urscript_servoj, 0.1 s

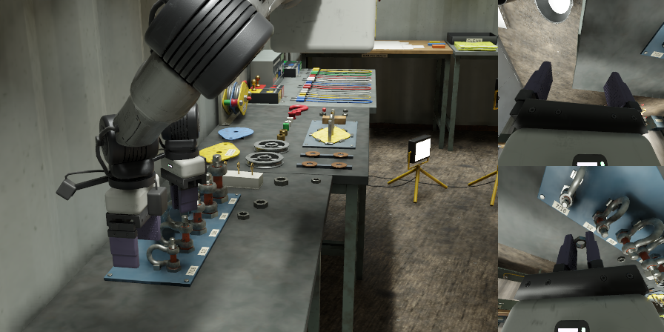R joints 51 6 -103 102 48 -84 57, 278 72 136, 0 0 -100, 72 -70 0, 18. L joints 18 81 -64 128 51 -62 54, 260 386 189, 0 -1 -100, 0 -100 1, 87. Torso joints 761. Base. Camera -77 1221 597, 18 -94 -31, -98 -18 -2
servoj([0.8892, 0.1113, -1.8050, 1.7787, 0.8424, -1.4585, 0.9951]) # right
rq_move(205) # right
servoj([0.3143, 1.4163, -1.1220, 2.2386, 0.8930, -1.0773, 0.9487]) # left
rq_move(19) # left
set_torso([0.761])
set_base([0.000, 0.000, 0.0000])

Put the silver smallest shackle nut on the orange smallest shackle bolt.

servoj([0.8814, 0.0180, -1.7932, 1.6275, 0.8611, -1.4227, 0.9293]) # right
rq_move(255) # right
servoj([0.3145, 1.4171, -1.1219, 2.2409, 0.8941, -1.0775, 0.9495]) # left
set_torso([0.760])
